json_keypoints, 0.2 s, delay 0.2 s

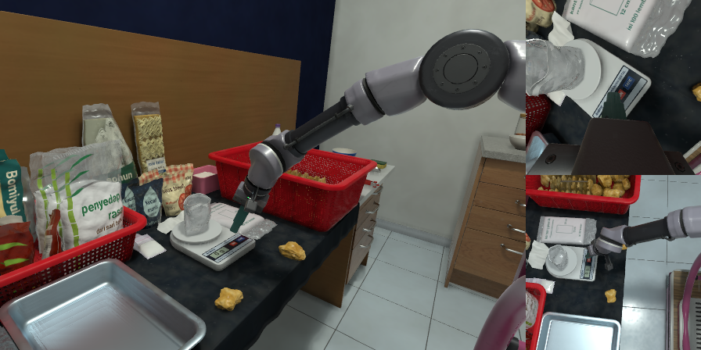R 238 780 78, 1 44 -90, 41 -82 -39, 0. Camera -331 322 472, 79 52 -31, 56 -82 5
{"arm": {"points": [236.8, 727.0, 185.8, 234.2, 787.8, 81.9, 242.5, 771.3, 74.0]}}

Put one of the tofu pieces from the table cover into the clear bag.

{"arm": {"points": [234.1, 720.1, 184.7, 215.5, 798.5, 90.8, 246.4, 753.3, 66.2]}}
